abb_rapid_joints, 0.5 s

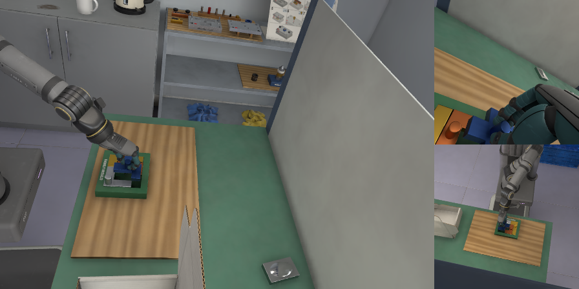R joints -110 31 -121 131 47 33 -11, 440 5 93, 8 17 -98, 91 -41 0, 8, tips 13 27 104, 21 46 106, 5 48 105. Torso joints 424. Camera 471 -629 739, 22 73 -65, 97 -14 18
MoveAbsJ [-110.0,31.2,-121.1,131.1,46.8,32.8,-10.5], vmax, fine, tool0;
g_MoveTo 7.6;
Set_thumb [12.5,27.1,104.0];
Set_index [20.9,46.3,105.6];
Set_middle [5.0,48.4,105.3];
Set_torso [424.2];

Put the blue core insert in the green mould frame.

MoveAbsJ [-109.7,28.7,-118.8,133.2,48.4,28.1,-11.9], vmax, fine, tool0;
g_MoveTo 0.0;
Set_thumb [15.0,40.2,100.0];
Set_index [18.5,38.0,102.3];
Set_middle [4.6,42.1,102.7];
